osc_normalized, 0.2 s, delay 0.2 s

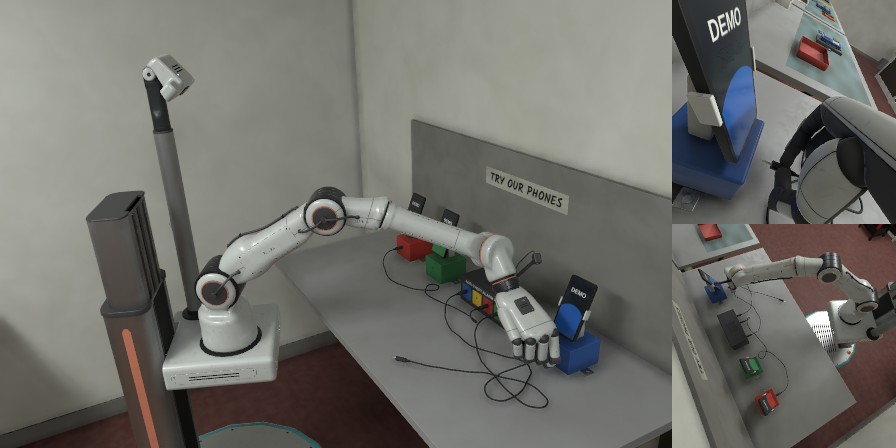R 835 -230 832, 14 3 -99, 24 -97 0, 0, tips 25 54 154, 26 78 156, 9 64 89, -15 61 79, -31 60 72. Base. Camera 348 -1332 1697, 2 92 -38, 100 -5 -7

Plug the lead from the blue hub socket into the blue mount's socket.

[0.008, 0.001, 0.002, 0.000, 0.000, 0.000, 1.00, 0.000, 0.000, 0.000, 0.000, 0.000, 0.000, 0.000, 0.000, 0.000, 0.000, 0.000, 0.000, 0.000, 0.000, 0.000, 0.000, 0.000, 0.000]
